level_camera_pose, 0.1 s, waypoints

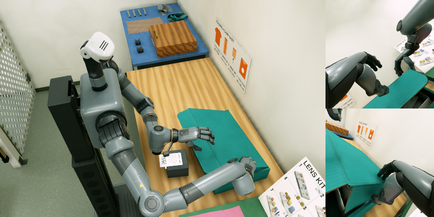R 288 1065 698, -5 92 39, 60 -28 75, 58, tips 16 10 124, 27 84 125, 6 84 125, -16 84 121. L 135 963 763, 70 71 0, -71 70 -2, 59, tips 17 -9 124, 27 -85 125, 6 -85 124, -16 -85 121. Base. Camera 1214, -4 69 72, 100 6 0
R572766424495592539560472575058t500500500i500500500m500500500r500500500 L534741441570571500429570498059t500500500i500500500m500500500r500500500 B500500500

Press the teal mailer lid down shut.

R572766424495592539560472575057 L534743441570571500429570499059t500499500i500501500m500501500
